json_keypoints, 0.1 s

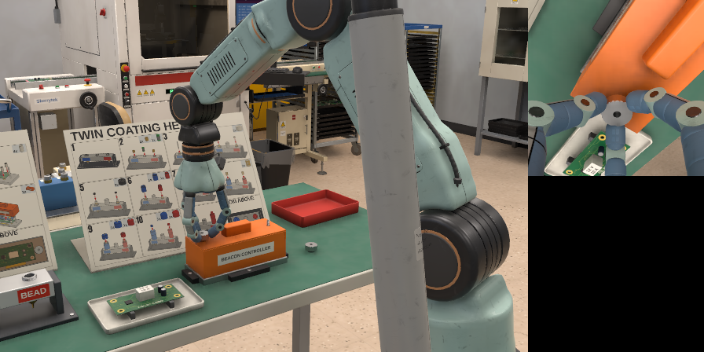R 472 8 953, -1 -1 -100, -99 14 0, 21, tips 0 -17 145, 16 9 146, -17 9 146. Base. Camera -362 715 1394, 66 -70 -29, -73 -69 0
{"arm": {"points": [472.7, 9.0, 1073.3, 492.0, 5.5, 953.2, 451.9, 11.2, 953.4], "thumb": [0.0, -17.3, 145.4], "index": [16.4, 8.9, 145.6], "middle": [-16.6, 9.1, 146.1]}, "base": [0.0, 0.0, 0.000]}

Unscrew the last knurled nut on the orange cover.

{"arm": {"points": [472.7, 9.0, 1075.3, 484.9, 5.7, 955.3, 459.0, 11.0, 955.4], "thumb": [0.0, -15.8, 144.4], "index": [13.4, 7.9, 144.6], "middle": [-13.6, 7.6, 145.2]}, "base": [-0.1, 0.2, 0.000]}
